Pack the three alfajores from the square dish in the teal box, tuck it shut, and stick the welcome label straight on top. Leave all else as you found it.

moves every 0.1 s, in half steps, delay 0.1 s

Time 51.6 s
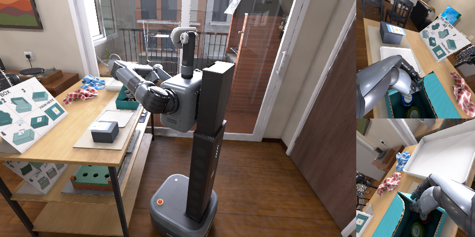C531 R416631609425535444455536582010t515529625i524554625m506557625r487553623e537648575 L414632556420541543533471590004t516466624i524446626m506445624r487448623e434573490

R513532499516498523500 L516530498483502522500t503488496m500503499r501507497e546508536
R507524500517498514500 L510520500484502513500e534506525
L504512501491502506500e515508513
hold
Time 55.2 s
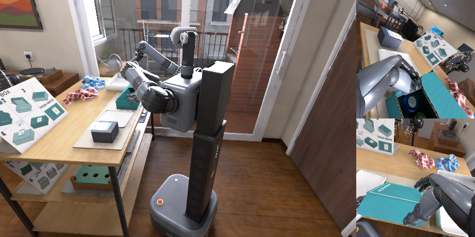C531 R418610593523591465405529514084t516496624i528597625m506597625r483597621e507605596 L417637556414533539537487592002t517464624i524446626m506445624r487453621e441575495

R488512429522468481500e467468492
R493534454516478487500e488478499
R499546477506490495500
R501546491502496501500
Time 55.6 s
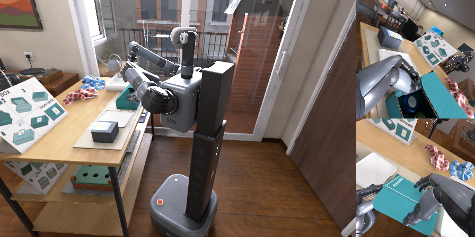C531 R417615583537591481407538503084t516496624i528597625m506597625r483597621e503601595 L417637556414533539537487592002t517464624i524446626m506445624r487453621e441575495

R501538498501498506500
R503532499500500507500
R503522499498502506500
R502510501
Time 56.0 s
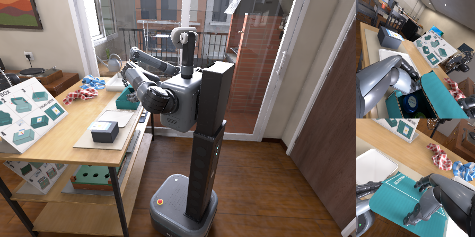C531 R417623582533593482406534502084t516496624i528597625m506597625r483597621e507606595 L417637556414533539537487592002t517464624i524446626m506445624r487453621e441575495

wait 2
Rt501501500
hold
R499502502
hold
R499502502 Lt501495498
Rt500502500
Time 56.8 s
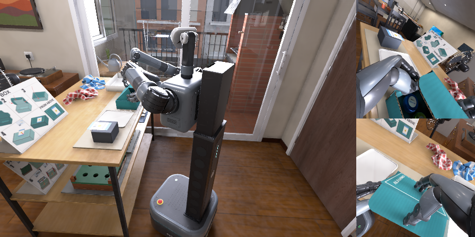C531 R417624583533593481406534502085t517496623i528597625m506597625r483597621e507606595 L417638556414533539537487592002t517464623i524446626m506445624r487453621e441575495

hold
Lt501496499i500505499m500501500
Rt499502500 Lt500498500i500502500
R500502500 Lt500501500i500499500m500499500e506490502
L499498502t500501500i500498500r500498500
L502496501t500502500i500498500m500498500r500497500e511484502
R500504500 L511496498t500502500i500498500m500497500r500497500
